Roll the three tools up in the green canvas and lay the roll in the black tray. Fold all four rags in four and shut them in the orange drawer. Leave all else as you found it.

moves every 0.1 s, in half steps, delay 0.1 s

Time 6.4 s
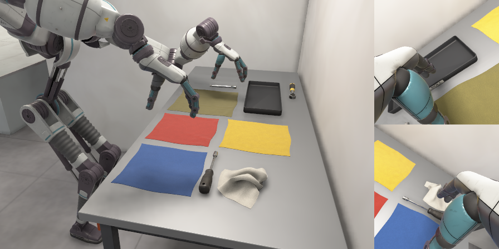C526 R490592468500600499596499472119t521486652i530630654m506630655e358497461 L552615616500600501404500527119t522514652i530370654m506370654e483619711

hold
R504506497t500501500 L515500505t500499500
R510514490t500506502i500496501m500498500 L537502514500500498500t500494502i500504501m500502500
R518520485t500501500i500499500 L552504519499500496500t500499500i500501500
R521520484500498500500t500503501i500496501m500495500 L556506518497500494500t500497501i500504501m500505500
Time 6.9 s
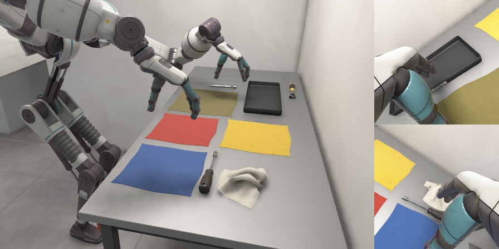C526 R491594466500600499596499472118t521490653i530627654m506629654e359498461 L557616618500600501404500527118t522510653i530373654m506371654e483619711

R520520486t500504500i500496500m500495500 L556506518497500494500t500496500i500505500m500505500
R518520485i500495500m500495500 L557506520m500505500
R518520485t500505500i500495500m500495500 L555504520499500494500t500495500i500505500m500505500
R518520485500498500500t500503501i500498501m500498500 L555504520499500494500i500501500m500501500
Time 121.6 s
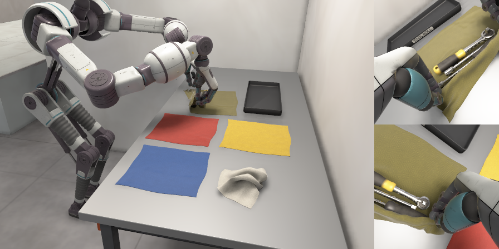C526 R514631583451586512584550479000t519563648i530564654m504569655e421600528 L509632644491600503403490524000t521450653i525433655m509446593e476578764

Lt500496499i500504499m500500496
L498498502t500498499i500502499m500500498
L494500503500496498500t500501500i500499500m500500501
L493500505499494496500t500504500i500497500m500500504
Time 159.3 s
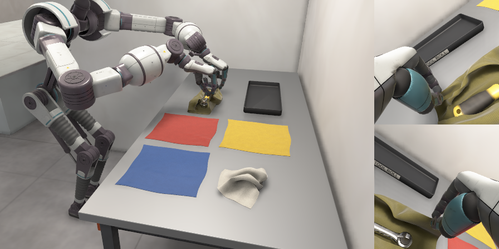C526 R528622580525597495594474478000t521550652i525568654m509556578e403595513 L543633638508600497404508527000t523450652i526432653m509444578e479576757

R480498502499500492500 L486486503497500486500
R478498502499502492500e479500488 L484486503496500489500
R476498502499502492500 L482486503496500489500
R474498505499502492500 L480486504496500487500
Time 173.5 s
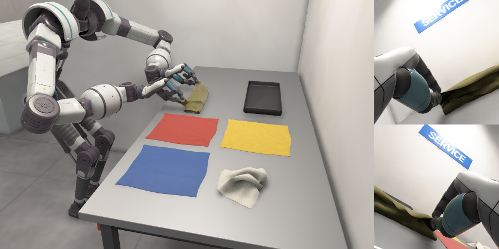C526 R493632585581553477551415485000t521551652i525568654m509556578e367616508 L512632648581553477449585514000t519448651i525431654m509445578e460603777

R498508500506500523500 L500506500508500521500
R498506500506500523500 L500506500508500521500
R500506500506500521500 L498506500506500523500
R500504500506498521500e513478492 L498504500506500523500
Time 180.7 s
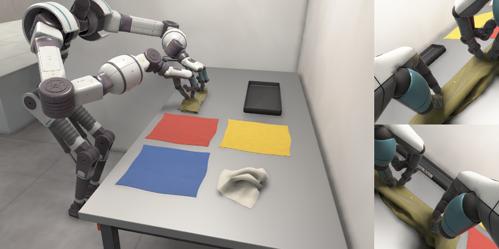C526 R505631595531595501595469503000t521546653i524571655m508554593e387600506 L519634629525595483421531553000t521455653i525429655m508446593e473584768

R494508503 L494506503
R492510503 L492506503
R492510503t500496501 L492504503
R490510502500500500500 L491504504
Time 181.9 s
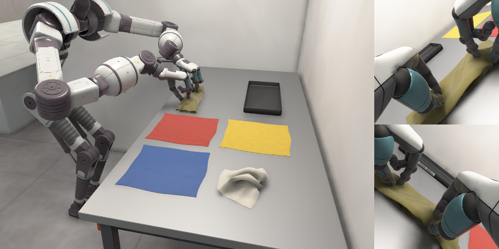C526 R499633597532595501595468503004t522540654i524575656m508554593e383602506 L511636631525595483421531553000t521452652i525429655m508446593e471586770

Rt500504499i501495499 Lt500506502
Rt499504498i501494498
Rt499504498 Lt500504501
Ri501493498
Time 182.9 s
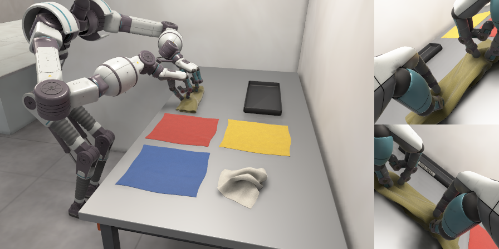C526 R499633597532595501595468503000t522546652i524574655m509554591e383602506 L511636631525595483421531554002t522458653i524427655m508446593e471587770

Rt501510497m500500496 L492504501500506502500t500507501e499492504
Rt501508497i502488496m500500496 L494504501500504502500t500507500i499495500
Ri502489496m500500496 L494502503t500502500
Rt501507498i502490497m500500496 L494504503500500500500t500501499i499495500
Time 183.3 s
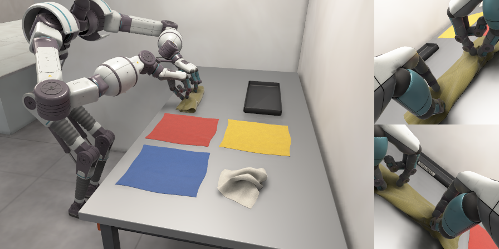C526 R499633597531595501595469503000t522550651i525570654m509554586e383602505 L509637631523596483423529557011t521465654i524423655m508446593e470585772

Rt500506498m500500496 L494504503500496498500t500499500i500497500
Ri501491497m500500496 L494504501498494498500t500503500i499495500
Rt500505498m500501497 L494504501498494498500t500502500i500497500
Rt500504499i501492498 L494504503497494496500t500505500i499495500
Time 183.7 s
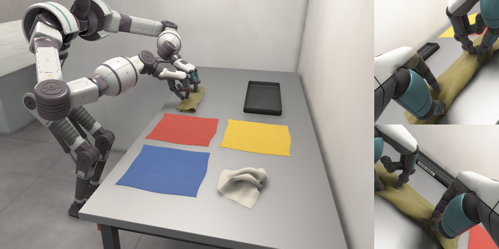C526 R499633596531595501595468503000t522549652i525569654m509554581e383602505 L508637632524595483422530555014t521466653i523418655m508446593e470586772

Ri501493498m500502499 L494504503500494498500t500502500i500498500
Rt500504499m500501499 L494502503502494502500t500504500i499495500
Rt500503499i501495498 L494502501503496504500t500503500i499498500
Rt500501500i501496499 L496502501503498506500t500507500i499495500
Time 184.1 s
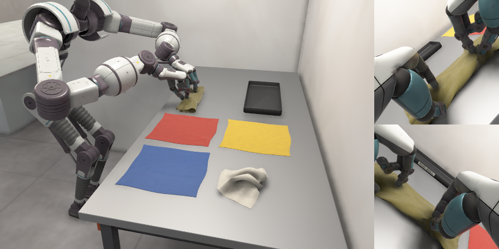C526 R499633597532595501595468503000t522549652i525569654m509556579e383602505 L506638633526595483420531552019t521469653i523414655m508446593e470588772

Ri501497499m500500501 L496502501503498506500t501504500i500499500
Rm500499502 L496500501505496505500t500508500i499496500
Rt499500500i500497499m500499503 L494500501505496505500t500506500i500498500
Rt500499500i500498499m500499503 L494500501503498506500t500508500i499495500
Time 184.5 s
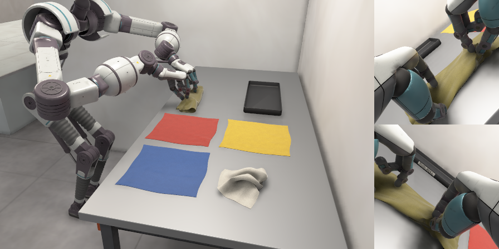C526 R499633597531595501595468503000t522549652i525570654m509556579e383602505 L505638633523596486418527550025t522474653i522410655m508446593e471587770

Rm500500503 L496502503t500502500i500498500
L497502505503498504500t500504501i499496500
Rt500502500i501495499 L494502503503498504500t500502501i500498500
Rt500505499i501492498m500500499 L494500501503498504500t500506500i500495500
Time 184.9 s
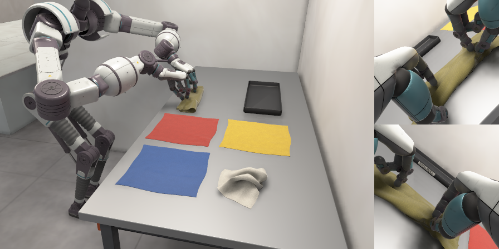C526 R499633597531595501595469503000t522549652i524570654m509555583e383602505 L504638634520597488416524550033t521479653i522406655m508446593e471587770

Rt500506498i501491497m500500497 L496502503503500504500t500503500i500498500
Rt500504499i501493498 L496502503503500504500t500506500i500496500
Rt500502500i501495499m500501497 L498502502501498504500t500507500i500494500
Rt500501500i501497499m500500499 Lt500511500i500491500
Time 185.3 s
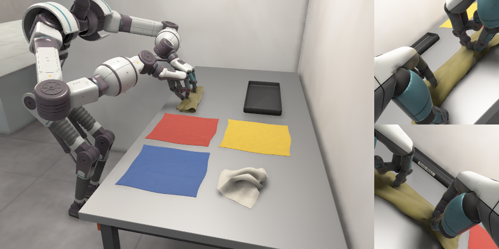C526 R499633597531595501595468503000t522549652i524569654m509555581e383602505 L503638635518598490416520550039t521483653i522402655m508446593e471586769

Rt500499500m500500501 L500502500t500510500
R500510502i500498499m500499504 Lt500509499
Ri500498500m500499505
Rm500499505
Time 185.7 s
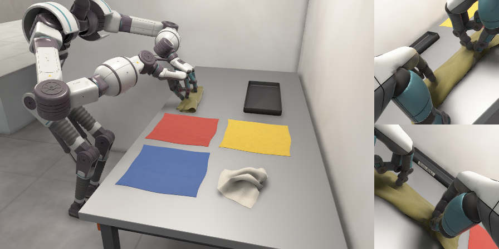C526 R499633597531595501595469503000t522549652i525570654m509555581e383602506 L502638635517598490415520549053t521493653i521393655m508446593e472586769

Rm500500503 Lt500502500
Rm500500502 Lt500501500
Lt500500501
R500502500t499498501i500499500m500500502 L502494500e502490500
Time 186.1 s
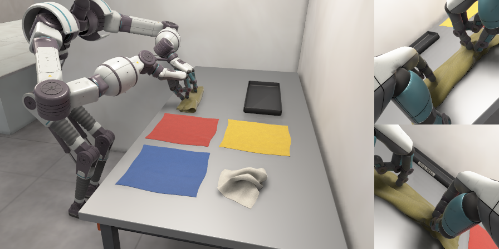C526 R499633597532595501595468503000t522549652i524570655m509554586e383602506 L502638635517598490415519549055t521495653i521393655m508446593e472586769

R500490500t500497501i500500499m500500504 L502484500t500499500
R502480498t500494501i500504500m500500505 L502474500t500498500
R500474498t500498500i500502500m500500505 L500474502t500497500
R500474498t500496500i500504500 L500474502
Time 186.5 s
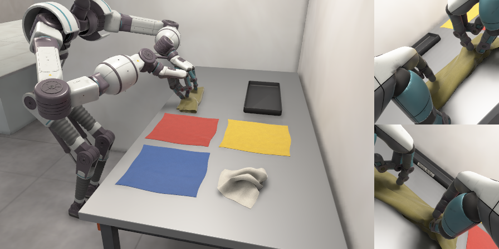C526 R499631596531595501595469503000t522544653i524572655m509554591e383601505 L503634635517598490415520549054t521494653i521393655m508446593e472584769

R500478500t500499500i500501500e508484497 L500478502t500499500i500498500
R504482499503502504500t500495500i499505500 L502480502500498502500
R506486497506504509500t500498500i499502500 L504480501499496508500t500501500
R506486497506506513500t500495500i499505500 L508482501498494511500i500499500
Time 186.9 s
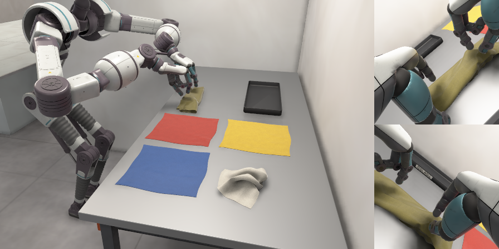C526 R499626596529596502596471502003t521541653i524575655m509554593e385598505 L503630635516598490414519548053t522492653i521392655m508446593e472582770

R506488499507508515500t500499500i500501500 L512484500498494511500i500499500e504484501
R508488499509508515500t500496500i499504500 L514484501498494513500t500502500i500498500e506482497
R510488498509508515500t500499500i500501500 L516482501498494513500i500499500e505482495
R509492496507508515500t500495500i499505500 L518484499498494511500t500502500i500498500
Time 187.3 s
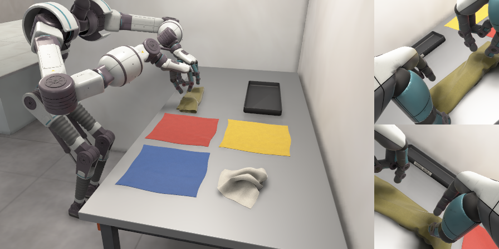C526 R500624596520598507598480495008t521538653i523578655m509554593e389596506 L505626635508599489411512544055t521494653i521390655m508446593e473579769

R510492498507508515500t500499500i500501500 L520486498498494511500
R512494498509508515500t500496500i499504500 L524488498496492511500t500502500i500498500
R514492497508508513500t500499500i500501500 L526488497496492511500
R513496496506508513500t500495500i499505500 L526490497498494511500t500502500i500498500
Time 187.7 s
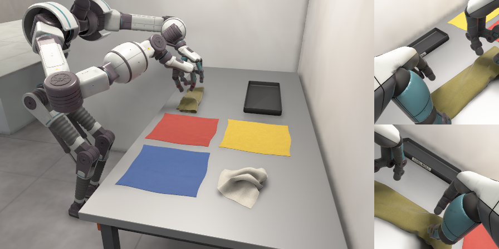C526 R502622596510599512599491489013t521534653i523582655m509554593e393595507 L509623635501599487408506539058t521495653i521388655m508446593e474577768

R514496497506506513500t500494500i499506500 L528490497498494511500
R510498498506504511500 L520494498498496509500
L508496501499498504500
hold
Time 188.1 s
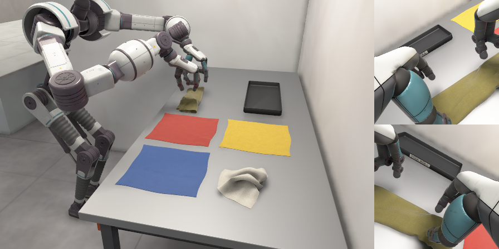C526 R504622595502599516599500485022t521529653i522587655m509554593e397594509 L513622634494599485407500536060t521497653i521387655m508446593e475576767

L500498500
hold
Lt500502500i501498500m500500502
Lt500506500i503494500m499498518
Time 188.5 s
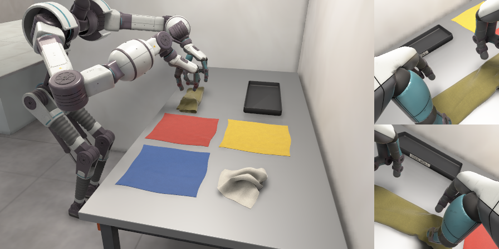C526 R503621595502599516599500485022t521528653i522588655m509554593e397594509 L513621634494599485407500536060t521497653i521387655m508446593e475576767

Lt500511500i506488500m498476547
Lt500513499i507490500m498448556
Lt500511498i505491498m499437538
Lm500454513
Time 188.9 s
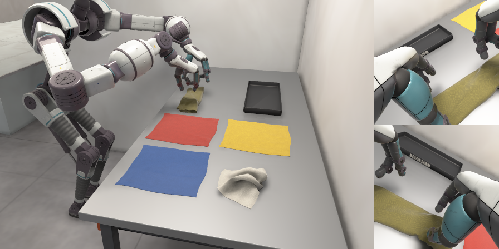C526 R504622595502599516599500485022t521528653i522588655m509554593e397594509 L513621634494599485407500536098t521510653i528374655m506410649e475576767

Lm500474501
Lm500486500
hold
hold
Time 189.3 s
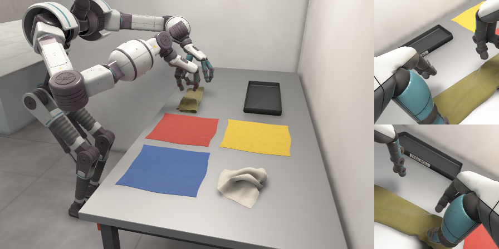C526 R504622595502599516599500485022t521528653i522588655m509554593e397594509 L513621634494599485407500536119t521514652i529375655m506371655e475576767

Rt500496501i500506501m500500503
Rt500484502i500518502m499505523
Rt501473502i504530501m497531550
Rt501465499i505533498m497560554
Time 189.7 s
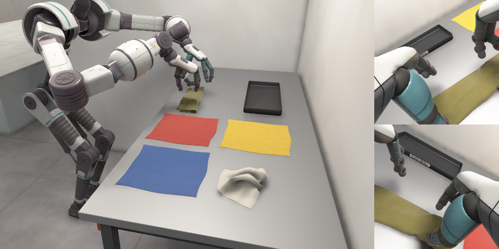C526 R504622595502599516599500485039t521518655i522601657m508556609e397594509 L513621634494599485407500536119t521514652i529376655m506370655e475576767

Rt501474497i507523497m499568533
Rt500485497m500539510
Rm500521500
hold
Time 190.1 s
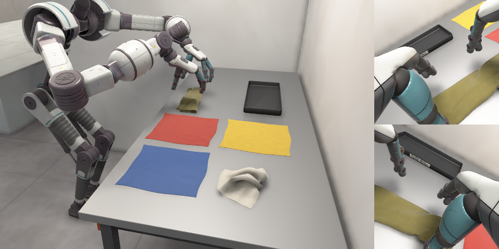C526 R504622595502599516599500485118t522487652i529629654m506623655e397594509 L513621634494599485407500536119t521514652i529376655m506370655e475576767

hold
hold
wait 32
R502508500500500498500t500503501i500497501m500497500 L498510498500498498500t500497501i501497499m500502500
R504518501499498496500t500506501i500496501m500498500 L495522495t500495502i501498500
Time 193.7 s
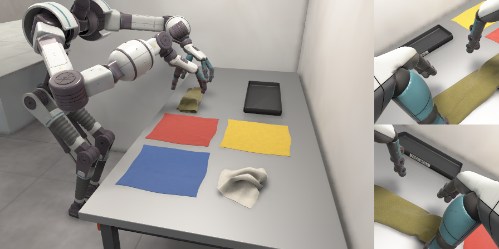C526 R504622595503599516599500485119t522486652i530629654m506630654e397594509 L513622634494599485407500536119t521514652i529376655m506370655e475576767

R505524503499496496500i500495501m500495500 L495528495499498496500i500499500m500505500e500510498
R507520503497496496500t500506501m500499500 L497526494499498496500t500492502m500501500
R505520503499496496500t500516503i500491502m500494501 L497524496499498496500t500499501i500499500
R503520504499496496500t500504500i500498500m500497500e494504499 L497524496499498496500t500497500i500503500m500503500
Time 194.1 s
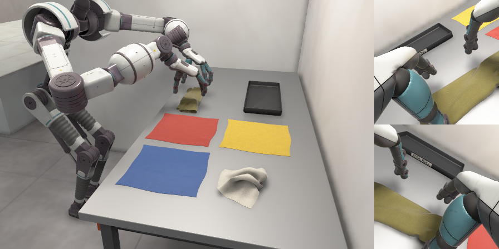C526 R505626596505599515599497487111t522494653i530624655m506626654e396596509 L513627633497599485406503534112t521507654i530374655m506373655e475578766

R502522500t500502499i500497499m500495500e491502496 L498524498i500503500m500504500
R502520500499498496500m500496500 L498522498497498496500i500501499m500504500
R500522500500498498500i500498500m500495500 L498522500i500496498m500504500
R498522500t500505501i500497501m500498500 L498522500
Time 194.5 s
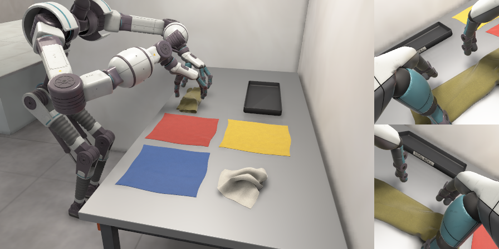C526 R505631596507599514599495489100t522499653i530619654m506620655e395597509 L512632633500599484406505533105t521505654i529382657m506377655e475581766

R500520500t499500500i500498500m500498500 L500522500i500492498
R500522500 L500522500
R500522500 L500520500t500492502i501500500m500504500
R500522500 L500520500t500500499i500497499m499500500
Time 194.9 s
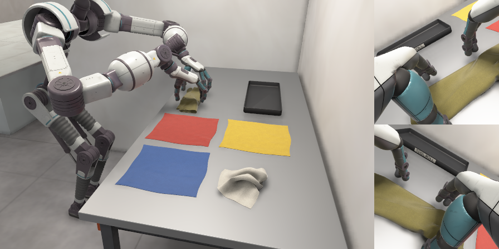C526 R505635596506599514599495490097t521500653i530617655m506618655e394599509 L512636633500599483406505533107t521505654i529375655m506379655e474584766

R500520500 L500518500t500501499i500500499
R500518500 L500516500i500500499m500498500
R500514500 L502510500i500503500
Li500503500
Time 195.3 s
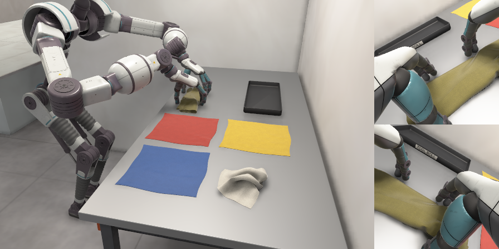C526 R505639596507599514599495490098t521499653i530617655m506618655e393601510 L512640633500599483406505533105t521504653i530377655m506380655e473586766

hold
hold
Rt500501500 L502500500t500497500i500501500m500503500e504492497
R502500500t500505501i500497501m500499500 L504500499m500501500
Rt501512501i500492501m500496500 L508500499t500490502i500505501m500503500
